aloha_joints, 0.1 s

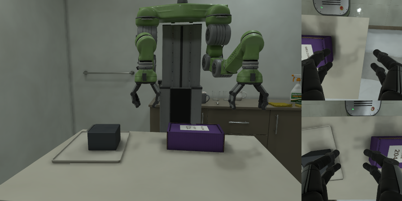R joints -7 -26 94 50 108 161 25, 461 -149 166, -1 0 -100, -1 100 0, 55, tips 19 -35 147, 18 36 147, -18 36 147, -18 -36 147. L joints 11 -26 94 50 109 161 9, 458 269 166, 0 0 -100, -1 100 0, 98, tips 19 57 147, 18 -57 147, -18 -56 147, -18 57 147. Torso joints 727. Base. Camera 1388 -5 341, -98 -13 -17, -13 99 0
[0.189, -0.454, 1.635, 0.865, 1.902, 2.802, 0.151, 0.78, 0.019, 0.057, 0.147, 0.018, -0.057, 0.147, -0.018, -0.056, 0.147, -0.018, 0.057, 0.147, -0.126, -0.456, 1.633, 0.869, 1.889, 2.817, 0.433, 0.44, 0.019, -0.035, 0.147, 0.018, 0.036, 0.147, -0.018, 0.036, 0.147, -0.018, -0.036, 0.147, 0.727, 0.000, 0.000, 0.000]

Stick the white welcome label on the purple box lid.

done
